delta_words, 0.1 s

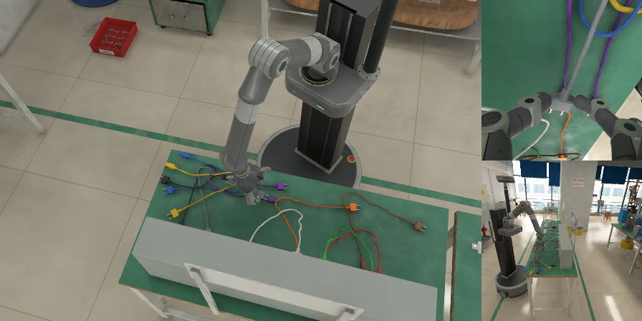R -12 1614 757, 29 95 -5, 17 0 98, 29, tips 0 -26 175, 30 105 171, 0 26 177, -30 106 171. Base. Camera 2471, -4 87 49, 100 5 0

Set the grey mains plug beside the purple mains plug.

R right 6 up 22 away 42 tipnear 1 ccw 6 tipright 1 close 15t500535483i500492504m500447469r500495503 B500500500
